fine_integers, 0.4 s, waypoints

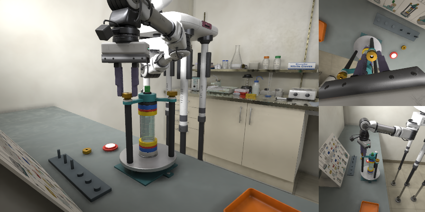R 757 373 241, 0 0 -100, 51 -86 0, 27. Base. Camera 1077 737 302, -76 -61 -20, -63 78 0
75673,37276,24067,30259,8370,15,2738,0,0,0

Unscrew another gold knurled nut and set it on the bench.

75828,37257,24076,22570,21761,40,13,-1,-2,1
